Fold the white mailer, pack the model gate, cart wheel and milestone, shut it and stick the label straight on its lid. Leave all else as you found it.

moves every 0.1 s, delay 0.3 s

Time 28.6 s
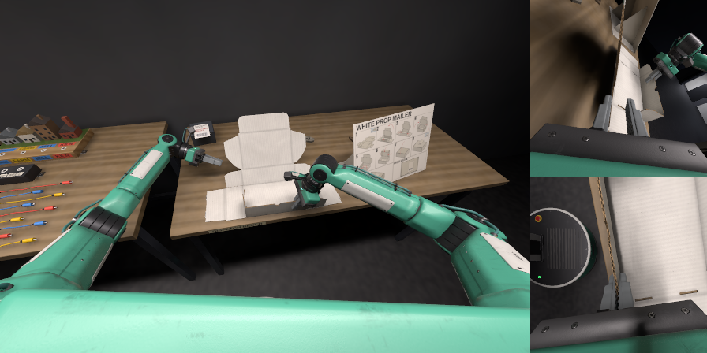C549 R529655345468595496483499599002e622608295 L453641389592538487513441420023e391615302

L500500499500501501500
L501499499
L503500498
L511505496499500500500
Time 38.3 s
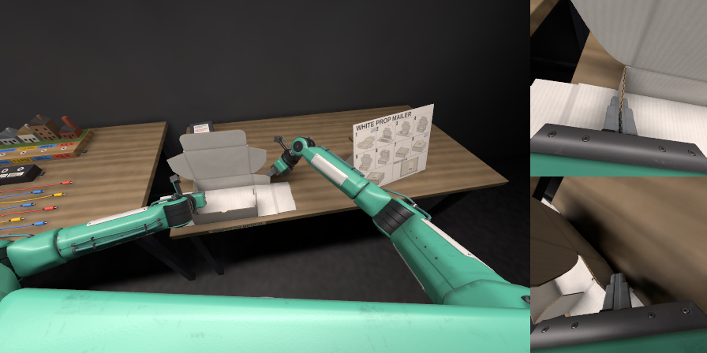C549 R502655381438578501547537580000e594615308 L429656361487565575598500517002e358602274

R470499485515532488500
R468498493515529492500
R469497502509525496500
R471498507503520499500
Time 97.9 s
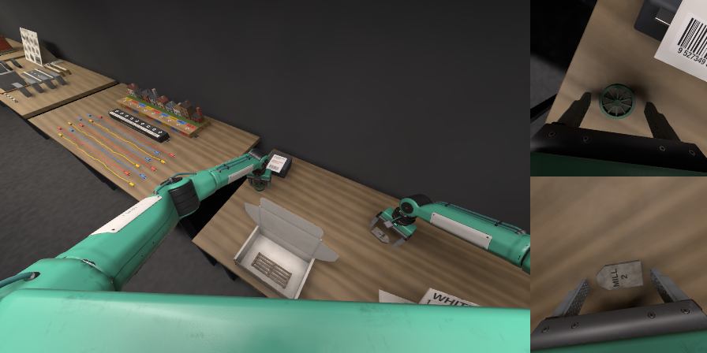C549 R626693332491599493440500580098e653590259 L493693400502599510598500479085e439608322

R499501499500500500469 L499501498500500500469
hold
hold
L498501499
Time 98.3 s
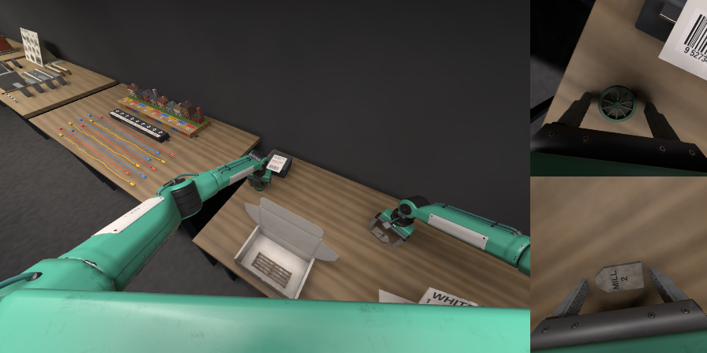C549 R626694332492599494440500580098e653591260 L494694400502599510598500479085e441608323

R498498499 L498498499
R499482499 L498482499500500500496
R499466499500500500496 L498465499
R499471499 L499470498
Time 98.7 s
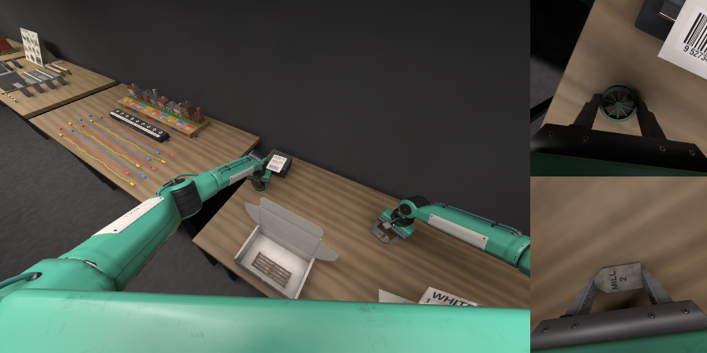C549 R626694333492600494440500580070e653591260 L494694400502599510598500479057e441608323

R499487498 L499488498
hold
hold
hold
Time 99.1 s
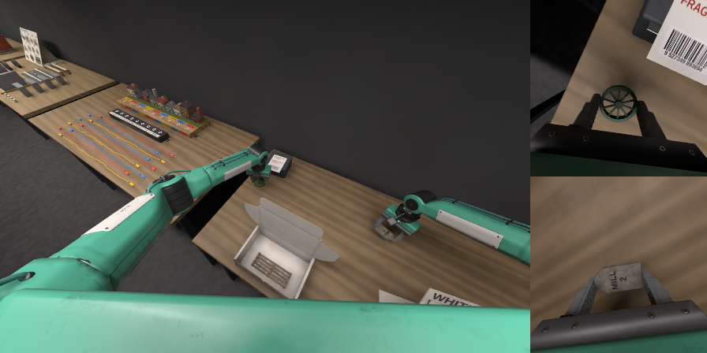C549 R626685332492600494440500580070e655586257 L493685400502599511598500479057e434606324

hold
hold
hold
hold
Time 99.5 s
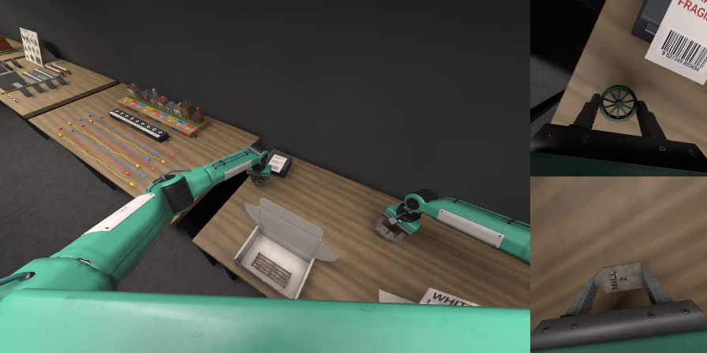C549 R626685332492599494440500580070e655586257 L493685400502599510598500479057e434606324

L499499499
hold
R498499499 L498498498
hold
R498498499
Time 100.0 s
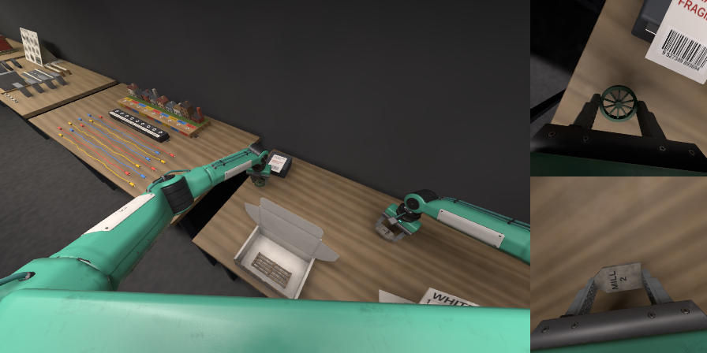C549 R626684332492599494440500580070e655586257 L493685400502599510598500479057e434606324

hold
hold
hold
R499476499 L485487487501500500500
R499453499 L470475475502500500500e445498495
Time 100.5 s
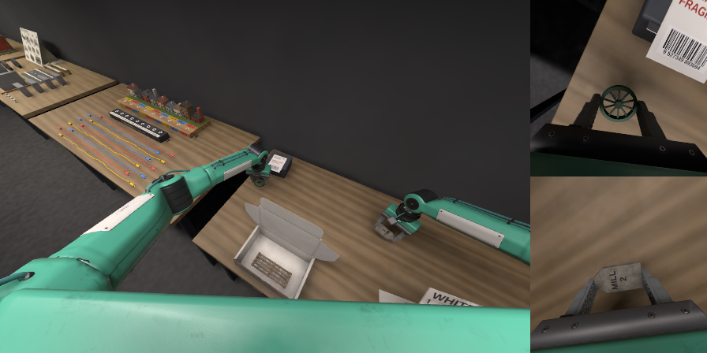C549 R625684332492599494440500580070e655586257 L493684400502599510598500479057e434606324

R498440499 L462470470502500499500e436495490
R498442498 L464470470502500498500e445494489
R500444499 L465471471
R501445500 L466471470501500500500
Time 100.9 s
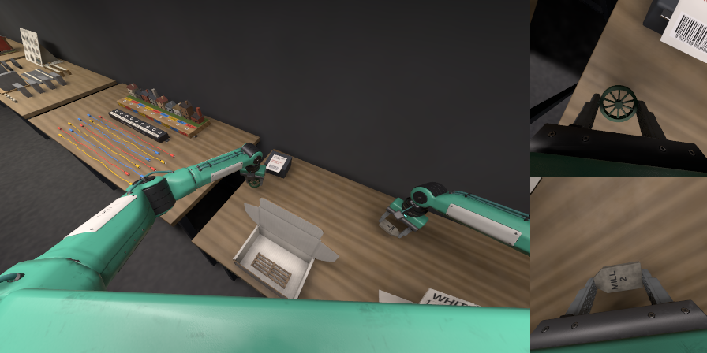C549 R625672332492600494440500580070e657581255 L485678393502599513598501479057e421606322

R500444500 L469471468502500500500
R498443499 L473470465502500500500
R498444499 L481470462502500499500
R499444499500500501500 L489469458502500499500e471489486
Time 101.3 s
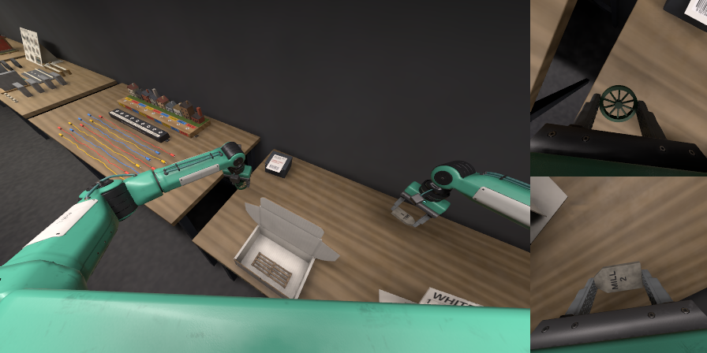C549 R626648332492600494440500580070e660572250 L471666381503599516598500479057e398603316

R500444499 L496470456502500499500
R499447499e500491504 L501470455
R499468499e500494504 L502472455501500500500
R499488500 L502471455502500500500
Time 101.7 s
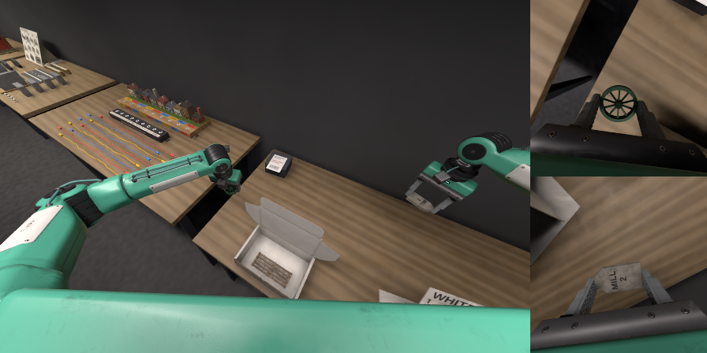C549 R626624332492599494440500580070e662566248 L465653365504598520598500479057e383598309

L503471455502500499500
R499500499 L503473458502500499500
L501483473
hold
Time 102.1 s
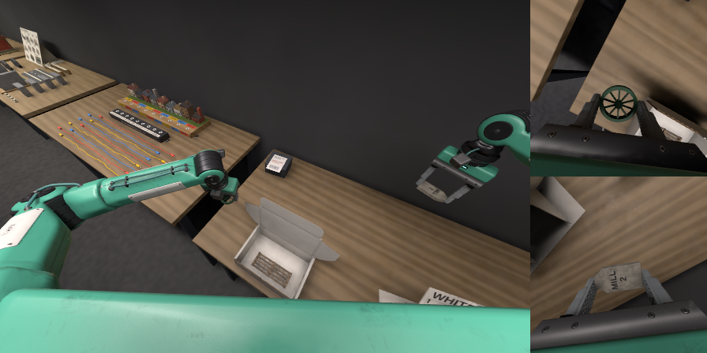C549 R626613332491599494440500580070e662563248 L466641346505597523598500479057e376596305

L499499498
hold
hold
hold
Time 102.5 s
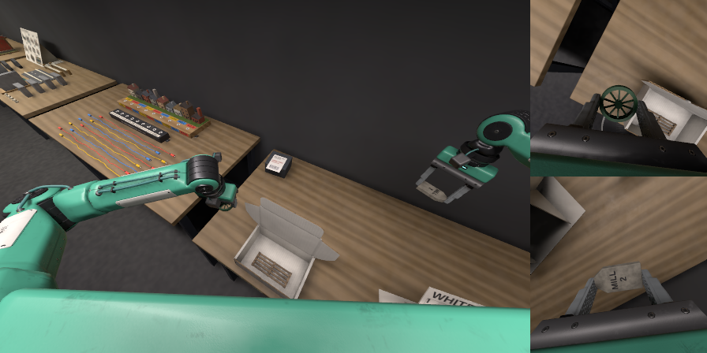C549 R626613332491599494440500580070e662563248 L467635338505597524598500479057e374595304

R499498498
L500500498
hold
hold
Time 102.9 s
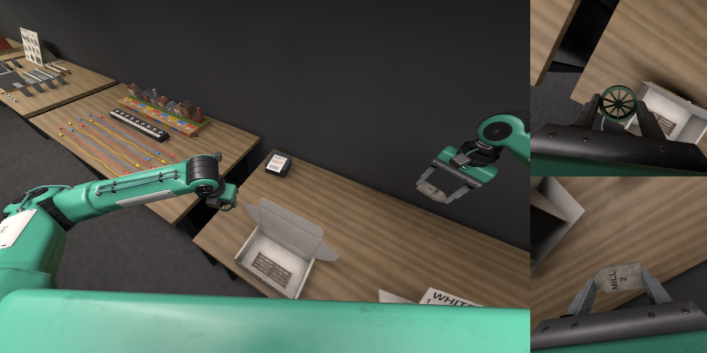C549 R626613332491599494440500580070e662563248 L467635337505597524598500479057e374595304

hold
B497501497
B487503488
R498498497 B474507475
B461511462
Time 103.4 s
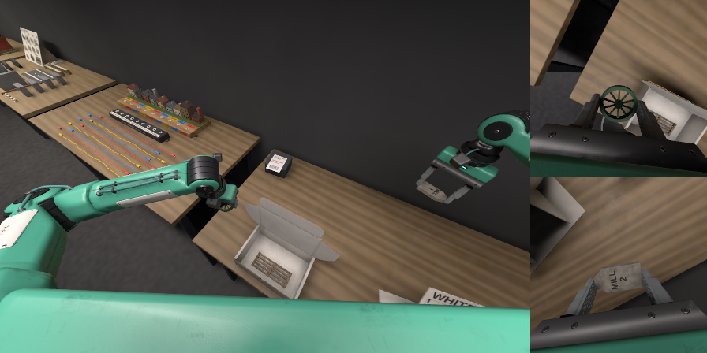C549 R626613332491599494440500580070e662563248 L467636337505597524598500479057e374595304

B451514452
B444516446
B441517442
B442517442
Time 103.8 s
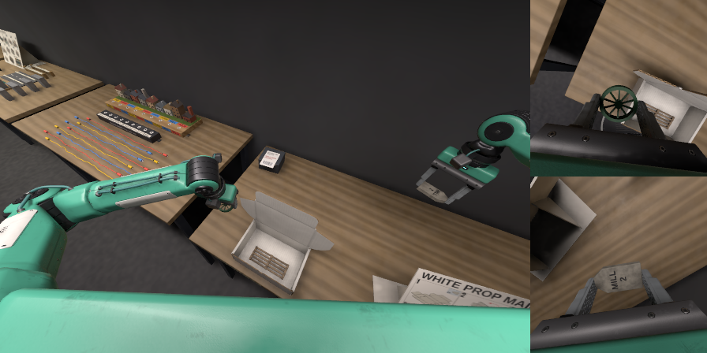C550 R625613331491599493440500580070e662562245 L467636336505597523598500479057e374595301

B446516446
B454513455
B464510464
B477506476
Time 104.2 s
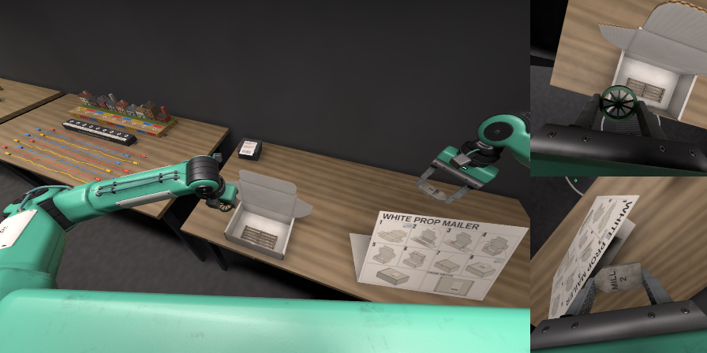C549 R625613332491599494440499580070e662563248 L467636337505597524598500479057e374595304

B490503489
hold
hold
hold
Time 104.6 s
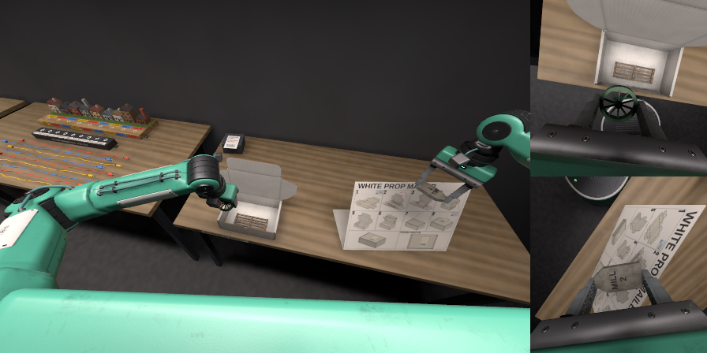C549 R626613333491599495440499580070e662563250 L467635339505597524598500479057e375595306

hold
hold
hold
hold
